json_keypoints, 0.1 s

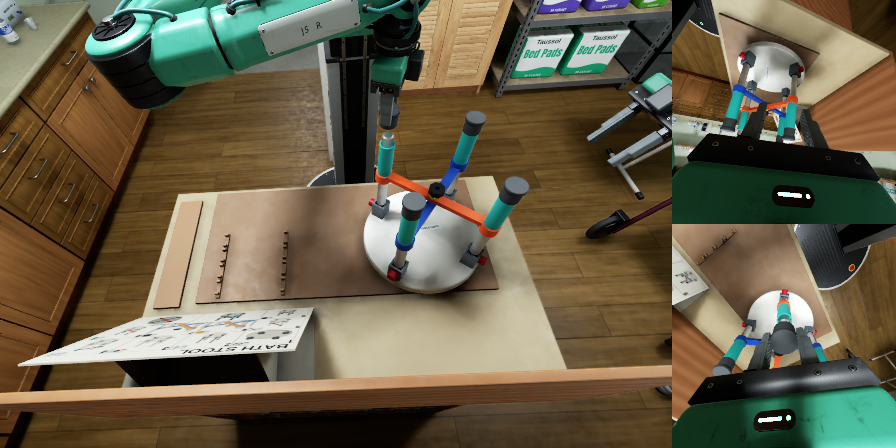R 420 11 367, -1 0 -100, -92 40 1, 35. L 517 398 315, 8 -64 -76, 99 13 0, 50. Base. Camera 916 -107 766, -54 0 -84, 8 100 -5
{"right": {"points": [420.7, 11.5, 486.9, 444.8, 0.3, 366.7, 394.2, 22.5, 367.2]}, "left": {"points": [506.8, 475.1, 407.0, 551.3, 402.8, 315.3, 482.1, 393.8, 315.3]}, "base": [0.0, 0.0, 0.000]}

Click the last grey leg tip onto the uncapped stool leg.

{"right": {"points": [420.5, 11.2, 475.5, 440.4, 2.8, 355.2, 398.5, 21.2, 355.7]}, "left": {"points": [506.8, 475.3, 406.9, 551.3, 403.1, 315.2, 482.1, 394.0, 315.3]}, "base": [0.1, 0.0, 0.000]}
